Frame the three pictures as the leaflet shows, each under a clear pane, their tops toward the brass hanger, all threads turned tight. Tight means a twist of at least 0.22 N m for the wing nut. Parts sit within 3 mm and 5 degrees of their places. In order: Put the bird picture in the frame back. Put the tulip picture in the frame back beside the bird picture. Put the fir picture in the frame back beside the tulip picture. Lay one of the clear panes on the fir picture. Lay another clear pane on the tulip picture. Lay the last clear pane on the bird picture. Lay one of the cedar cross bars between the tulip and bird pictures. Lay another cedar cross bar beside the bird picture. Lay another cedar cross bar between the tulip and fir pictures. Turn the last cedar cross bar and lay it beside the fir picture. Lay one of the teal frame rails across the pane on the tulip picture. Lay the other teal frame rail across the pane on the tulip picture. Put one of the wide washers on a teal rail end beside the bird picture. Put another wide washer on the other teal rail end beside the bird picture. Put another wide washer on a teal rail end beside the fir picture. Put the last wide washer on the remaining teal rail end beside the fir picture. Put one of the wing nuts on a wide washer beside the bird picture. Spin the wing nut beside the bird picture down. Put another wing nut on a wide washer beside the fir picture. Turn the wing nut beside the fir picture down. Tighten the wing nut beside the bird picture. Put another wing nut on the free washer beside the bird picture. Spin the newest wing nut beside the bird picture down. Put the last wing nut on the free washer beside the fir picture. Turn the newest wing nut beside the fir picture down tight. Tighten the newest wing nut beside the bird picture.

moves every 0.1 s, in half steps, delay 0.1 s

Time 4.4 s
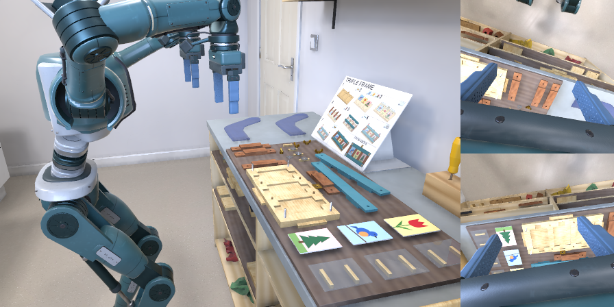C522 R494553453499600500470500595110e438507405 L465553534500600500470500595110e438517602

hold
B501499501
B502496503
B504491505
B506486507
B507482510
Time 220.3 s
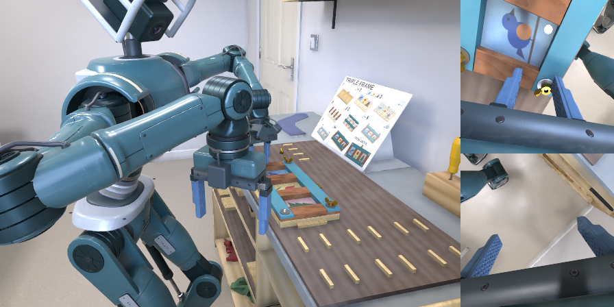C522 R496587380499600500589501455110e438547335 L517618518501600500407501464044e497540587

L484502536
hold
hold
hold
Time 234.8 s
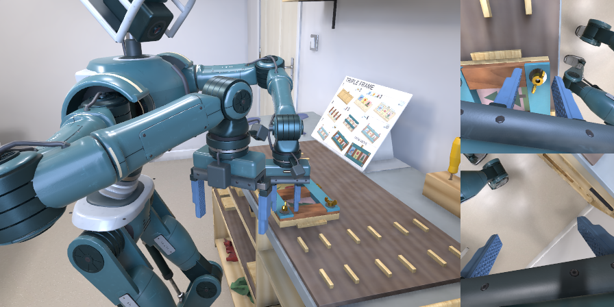C522 R496587380499600500589501455110e438547335 L529619444500600500400500508045e527542518

L523496523
L524498518
L528500510
L531500499
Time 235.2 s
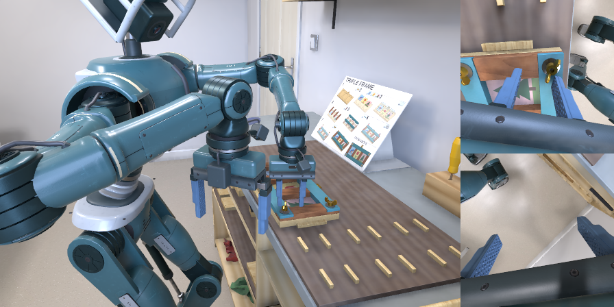C522 R496587380499600500589501455110e438547335 L534618449500600500400500508045e528542522

L528500489
L522500480
L512500462499500499500
L500500449
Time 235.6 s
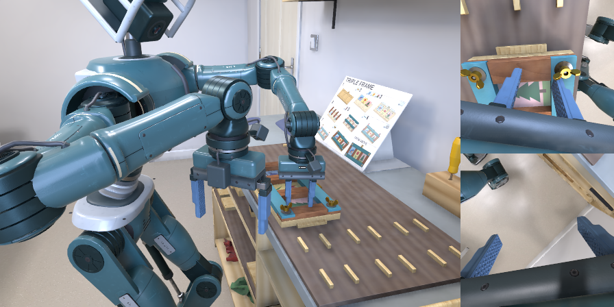C522 R496587380499600500589501455110e438547335 L539618446500600500400500508045e527544517

L488500454
L479500471e494492473
L471500488e497490494
L465500499
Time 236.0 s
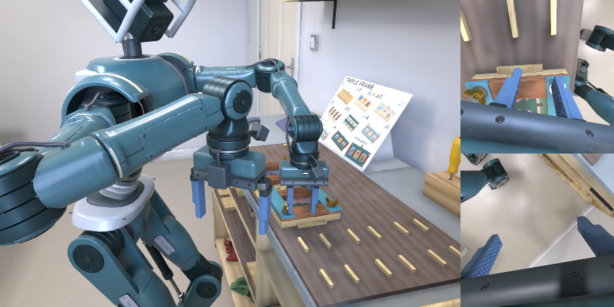C522 R496587380499600500589501455110e438547335 L537618438500600500400500508044e526543511

L467500508
L473500518
L489500539
L500502551
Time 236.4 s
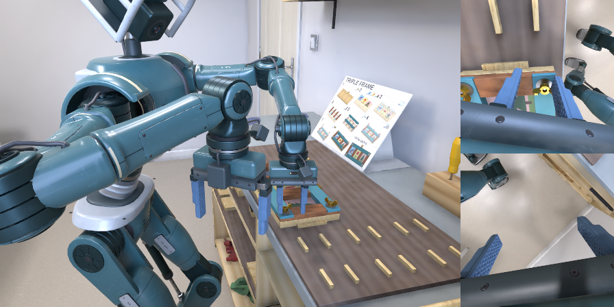C522 R496587380499600500589501455110e438547335 L531618441500600499400500508044e527542515

L504502537
hold
L500500500
hold
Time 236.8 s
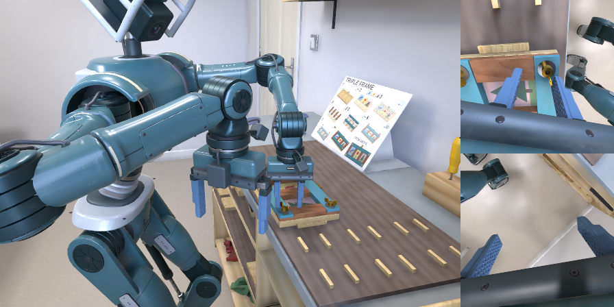C522 R496587380499600500589501455110e438547335 L531618447500600499400500508045e528541520

L501500501
L509500508
L518500514
L531500510
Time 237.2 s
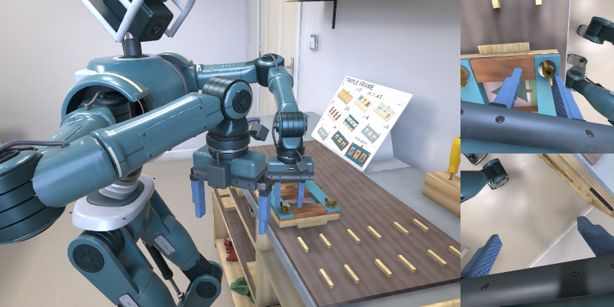C522 R496587380499600500589501455110e438547335 L532618448500600499400500508045e528541521

L535500501
L530500489
L522500480
L509500462
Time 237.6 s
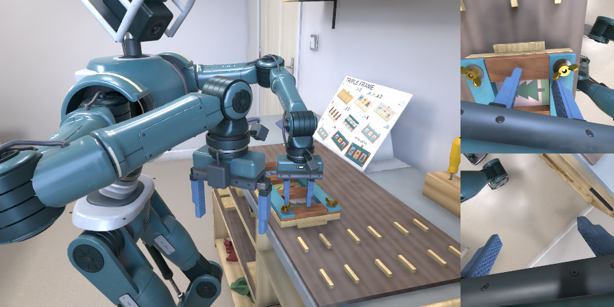C522 R496587380499600500589501455110e438547335 L539619448500600500400500508045e528543519

L497500449
L487500455
L479500471
L471500488
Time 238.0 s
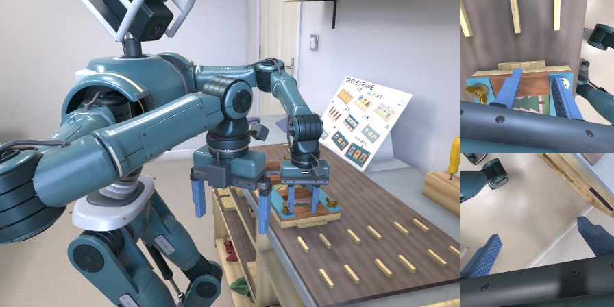C522 R496587380499600500589501455110e438547335 L538619439500600500400500508044e527544511

L465500499
L467500508
L475500520
L489500539
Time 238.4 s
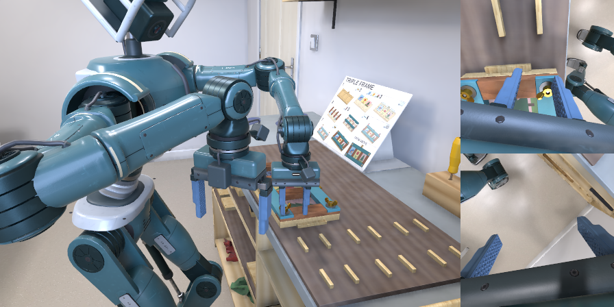C522 R496587380499600500589501455110e438547335 L532618439500600499400500508044e527543513

L501502552
L512502546
L518500527
L528500510
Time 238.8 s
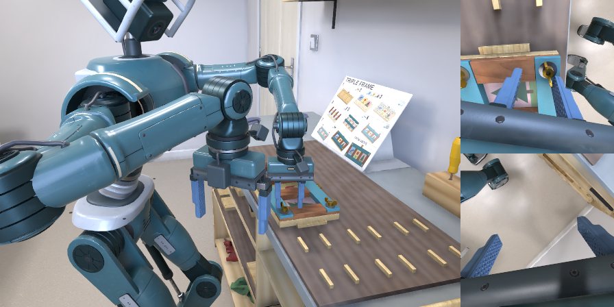C522 R496587380499600500589501455110e438547335 L532619448500600499400500508045e528542521

L535500501
L532500490
L522500480
L511500461
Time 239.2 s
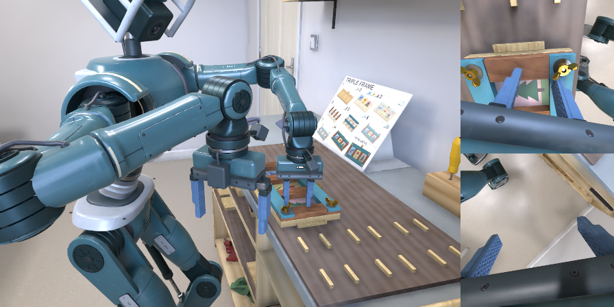C522 R496587380499600500589501455110e438547335 L539619448500600499400500508045e528543519

L499498448
L488498454
L479500471
L471502488e498492491
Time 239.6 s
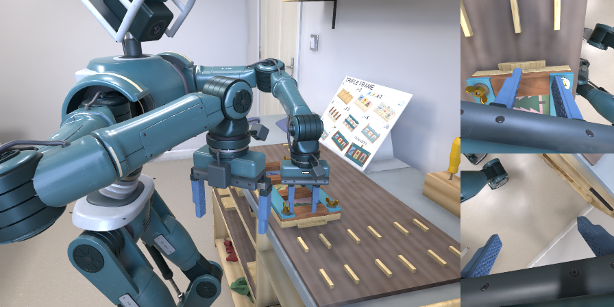C522 R496587380499600500589501455110e438547335 L538619439500600500400500508044e527544511

L465502499
L467502508
L472502520
L489500539
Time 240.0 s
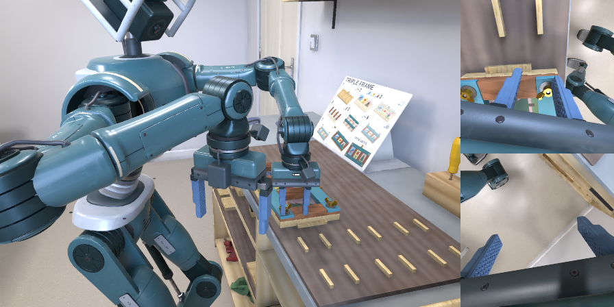C522 R496587380499600500589501455110e438547335 L532619439500600499400500508044e527542513

L501500552
L513500545
L520500528
L528500510
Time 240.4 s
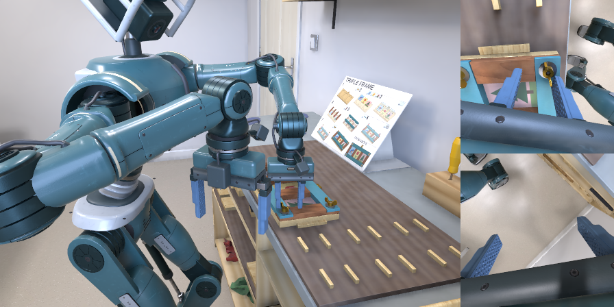C522 R496587380499600500589501455110e438547335 L533619448500600499400500508045e528541521

L533500500
L530500489
L524500479
L512500462
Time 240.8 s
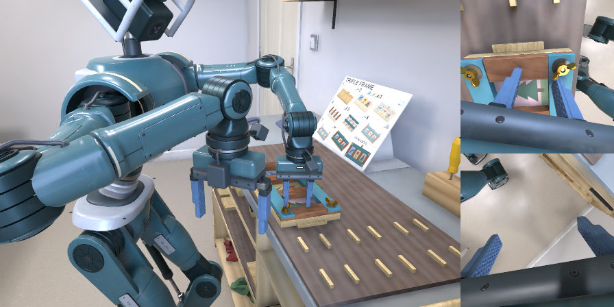C522 R496587380499600500589501455110e438547335 L538619448500600499400500508045e528543519

L500500449
L487500455
L479500471
L471500488
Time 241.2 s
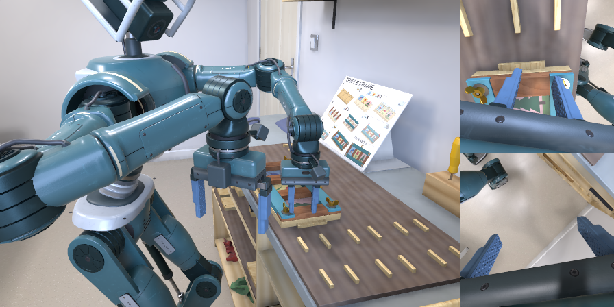C522 R496587380499600500589501455110e438547335 L538619439500600500400500508044e527544511

L465500499
L467502508
L473502518
L489500526
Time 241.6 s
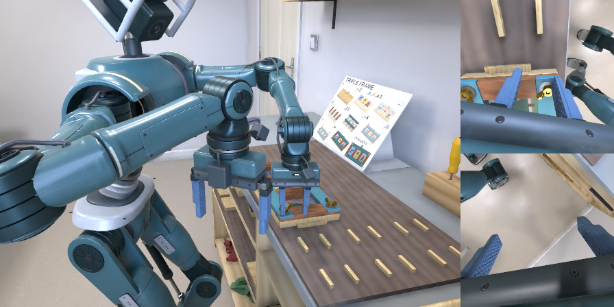C522 R496587380499600500589501455110e438547335 L532619439500600499400500508044e527543513

L496500528
L492502521
L485502511
L489502502
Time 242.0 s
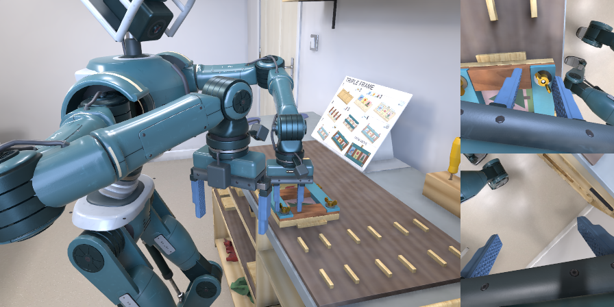C522 R496587380499600500589501455110e438547335 L530619444500600499400500508045e527542517

hold
hold
hold
L499500499
L497500497501494501500
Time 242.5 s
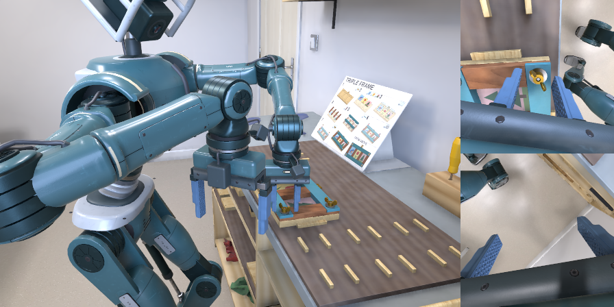C522 R496587380499600500589501455110e438547335 L529619444500600499400500508045e527542517

L499500499500468500500
L500500500500438500500e499490499
L501498501500424500500
L500500500500428500484
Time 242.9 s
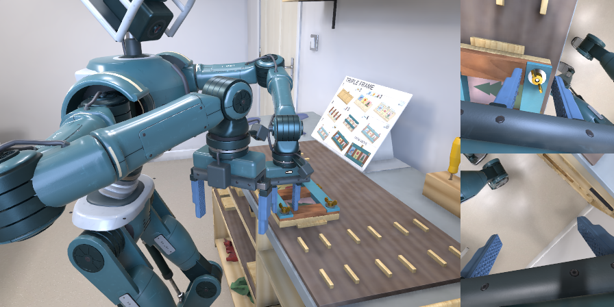C522 R496587380499600500589501455110e438547335 L528619444500600500405500469045e527541516

L500502500500456500500
hold
hold
L500500500500500500483
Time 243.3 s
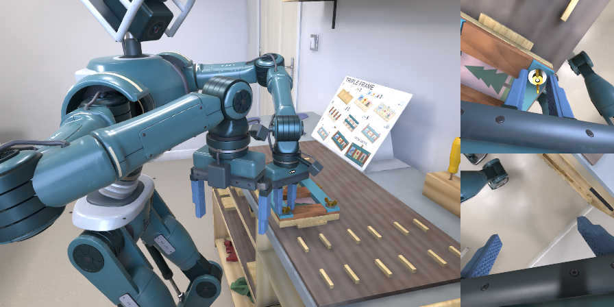C522 R496587380499600500589501455110e438547335 L528620444499600500413499451029e527541516

hold
hold
L500500500500502500496
L500500500500508500500
